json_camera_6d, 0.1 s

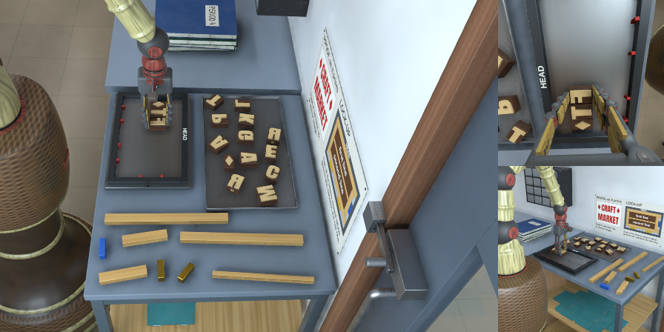R -269 -139 1586, -9 64 77, -99 0 -11, 49. Base. Camera 1197, 9 -63 -77
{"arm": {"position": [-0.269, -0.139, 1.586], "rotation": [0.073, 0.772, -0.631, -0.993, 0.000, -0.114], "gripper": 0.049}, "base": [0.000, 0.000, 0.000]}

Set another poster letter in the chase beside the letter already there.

{"arm": {"position": [-0.269, -0.138, 1.588], "rotation": [0.073, 0.772, -0.631, -0.993, 0.000, -0.116], "gripper": 0.064}, "base": [0.000, 0.000, 0.000]}
